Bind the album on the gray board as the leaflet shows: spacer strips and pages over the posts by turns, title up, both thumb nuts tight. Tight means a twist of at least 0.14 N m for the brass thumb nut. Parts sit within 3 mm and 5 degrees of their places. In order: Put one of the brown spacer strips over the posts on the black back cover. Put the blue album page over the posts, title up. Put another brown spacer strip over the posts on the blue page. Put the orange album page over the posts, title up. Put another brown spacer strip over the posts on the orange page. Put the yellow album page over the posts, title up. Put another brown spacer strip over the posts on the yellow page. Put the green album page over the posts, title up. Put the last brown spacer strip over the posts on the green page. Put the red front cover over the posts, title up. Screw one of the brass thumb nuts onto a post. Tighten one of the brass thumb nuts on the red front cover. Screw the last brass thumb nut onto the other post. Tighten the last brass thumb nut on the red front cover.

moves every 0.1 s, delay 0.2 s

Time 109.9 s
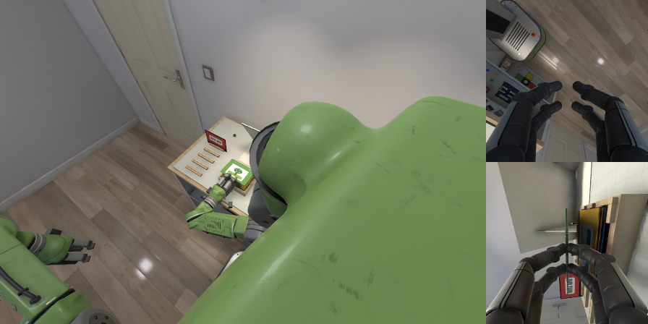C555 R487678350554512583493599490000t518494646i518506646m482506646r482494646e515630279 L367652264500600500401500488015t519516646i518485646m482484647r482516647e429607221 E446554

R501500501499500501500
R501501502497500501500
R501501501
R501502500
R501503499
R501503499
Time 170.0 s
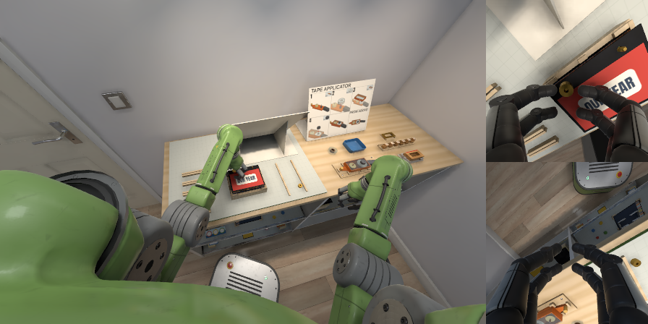C555 R609663313500600500406500534015t519485646i518516647m482515647r482484646e565607250 L489666350500600500598500479024t519520631i518479631m482479630r482521630e463607277 E516554

L501500499500487500500t500498500i500499500m500505500r500495500
Lt500502499i500502499m500502499r500499499
L499499499500500500500t500500498i500506497m500504498r500497498
Lt500497497i500510495m500506496r500494496
Re500499501 L499499499500503500500e500505501
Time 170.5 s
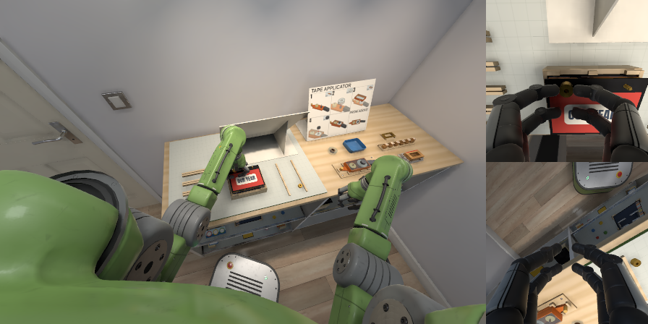C555 R609663313500600500406500534015t519485646i518516647m482515647r482484646e566607249 L491667349500600500598500521018t519516630i518482631m482485630r482515630e464607277 E516554

L497499499500518500500t500494498i500509497m500506498r500493498
L495499499500535500500i500509497m500504499
L493500500500548500500t499494498m500503500
L491500501500555499500t499493498i500510496m500502500r500498500
L492500503500558499500t500494497i500509496m500501500r500499500
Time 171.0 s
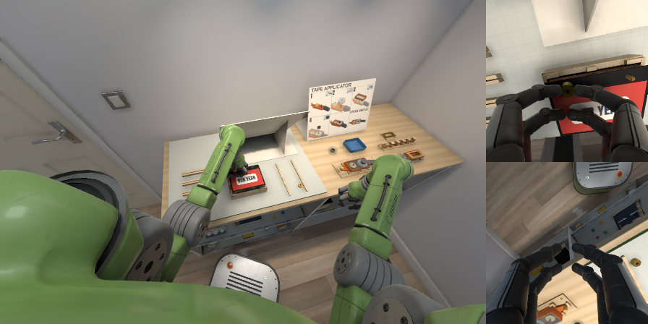C555 R609663313500600500406500534015t519485646i518516647m482515647r482484646e566606249 L489666349500600500599500487014t519515630i518485630m482492626r482507627e464609277 E516554

L493500505500559500500t500495498i500507497m500499501r500501501
L494500506500558500500t500497499i500506498m500498502r500503502
L495500507500558500500t500498499i500505499m500497502r500504502
L497501508500559500500i500504499m500496502
L499501509500559500500t500498499i500503499r500503501
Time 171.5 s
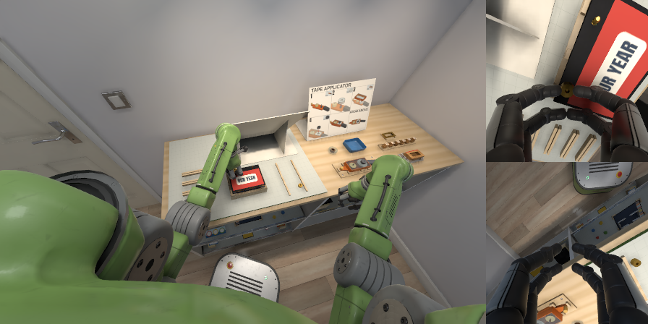C555 R609663313500600500406500534015t519485646i518516647m482515647r482484646e566606250 L486666352500600500537499407014t518515631i518485631m482491628r482508628e463613280 E516554

L501500508500558500500t500498499m500497501
L503500507501558500500i500502499r500502501
L505500506500558500500i500503499r500501500
L506500505500559500500t500497498i500504498m500501499r500499499
L507500504500559500500t500496499i500506498m500503499r500497499
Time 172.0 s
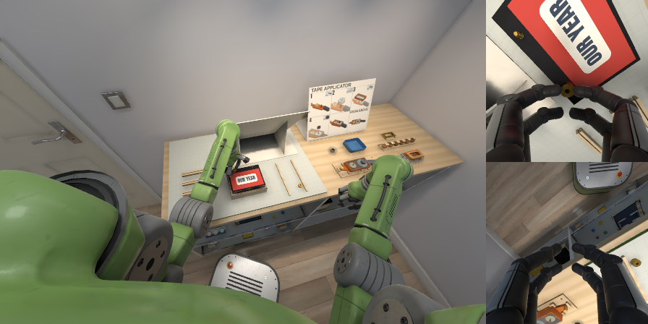C555 R609663313500600500406500534015t519485646i518516647m482515647r482484646e565606249 L487666357500600500436500423015t518516630i518485631m482487630r482512630e465617284 E516554

L508500502500558499500t500496498i500507497m500504498r500496498
L508499500500558499500t500495498m500504498
L508499498501559500500t500496498m500502499
L508500496501558500500r500500501
L507500495500558500500t500497499i500505498m500499501r500501501
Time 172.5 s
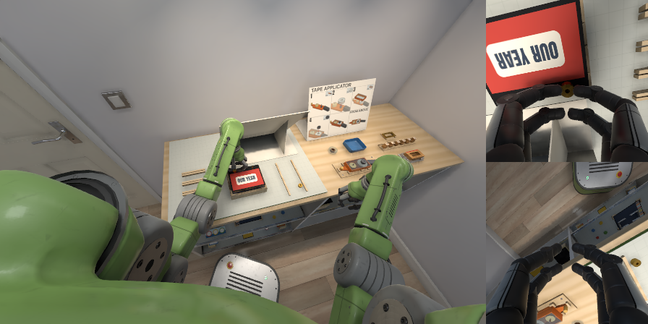C555 R609663313500600500406500534015t519485646i518516647m482515647r482484646e565606249 L491666358500600499402500519014t519515630i518485631m482491628r482508628e467621287 E516554

L506500493500558500500t500498499m500498501r500502501
L505500492500558500500i499503499m500497502r500503501
L503500491500559500500m500497501
L501500491500559500500t500498499i499502499r500502501
L499500490500558500500i499503499e498503495
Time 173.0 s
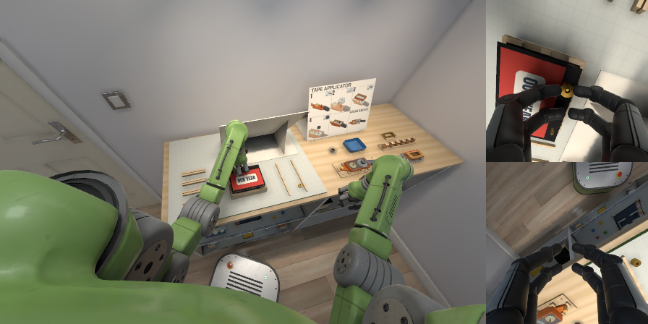C555 R609663313500600500406500534015t519485646i518516647m482515647r482484646e565606250 L494666355500600500470500595014t519515630i518485631m482489629r482510629e468625285 E516554

L497500491499558500500i499504498e497500494
L495500491500558500500t500497499i499505498m500501499r500499499e497502494
L494500492500555500500t500498499i499504498
L496499496500535500500t500499500i500501500m500501500r500499500
L498500498t500501500i500499501m500499501r500501501
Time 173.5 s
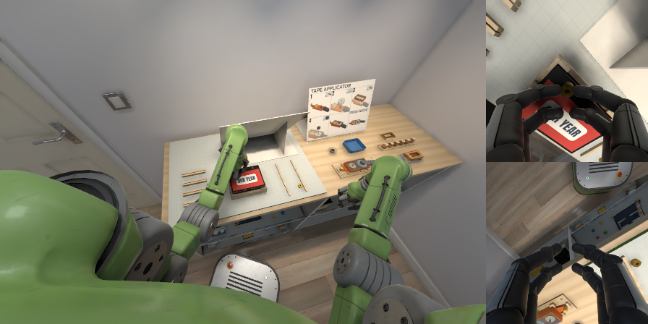C555 R609663313500600500406500534015t519485646i518516647m482515647r482484646e565606250 L493667351500600500568500573014t519515630i518485631m482488629r482511629e466628282 E516554

Lt500502500i500498500m500498501r500502501
Lt500503500i500498500m500497500r500503500
Lt500503500i500497500m500496500r500504500
Lt500505500i500494500m500493500r500508500
Li500496500m500493501
